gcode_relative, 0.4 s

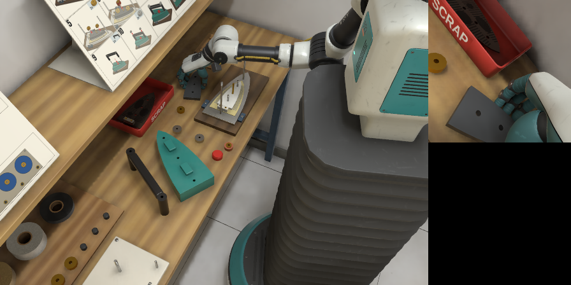R 465 -373 15, 0 0 -100, 100 2 0, 47, tips 15 15 125, 21 78 125, 4 76 126, -12 73 122, -28 74 109. Base. Camera 279 650 1035, 7 -61 -79, -99 -12 1

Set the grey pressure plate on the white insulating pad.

G91 G1 X-0.7 Y0.0 Z8.7 A0.0 B0.0 C0.0 S30.3
M100 (thumb) 1.7 15.9 -3.3
M100 (index) 0.0 -10.0 -1.5
M100 (middle) 0.3 -6.8 -0.5
M100 (ring) -0.1 -1.3 -0.8
M100 (little) -0.1 -2.5 0.0
